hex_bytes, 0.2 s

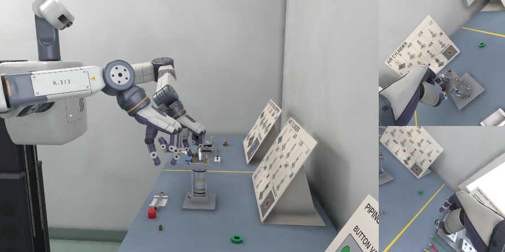R -59 244 784, 0 100 0, 100 0 9, 12, tips 15 28 124, 16 66 126, 7 44 74, -10 40 66, -22 39 60. L 12 341 1172, 0 100 0, -97 0 25, 3, tips 16 -34 124, 16 -58 126, 7 -45 63, -10 -43 56, -22 -42 51. Base. Camera 517, 0 20 98, 100 1 0

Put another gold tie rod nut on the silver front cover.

800800800800800800DFF8008008008008008008008008008008008008008008008057FB8037FD805450E9D80081C8017F87EB802800800800800800800800800800800800800
